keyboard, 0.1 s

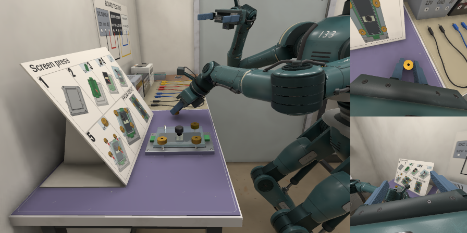R 136 -39 840, -78 7 -62, -62 -13 77, 110. L -8 273 752, -60 70 38, 53 0 85, 25. Base. Camera 304, -2 37 93, 100 4 0

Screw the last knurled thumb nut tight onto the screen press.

L> a2 r7 s24 x6
